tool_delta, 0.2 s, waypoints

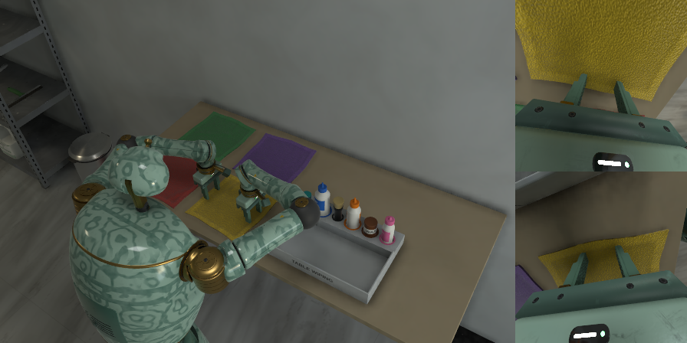R -122 1344 1165, 0 100 0, -62 0 -78, 50. L -284 1350 1295, -1 100 0, -63 0 -77, 50. Base. Camera 1379, -6 70 72, 100 8 0

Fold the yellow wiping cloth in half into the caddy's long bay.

R500499504500500500500 L500500503500500500500 B500500500
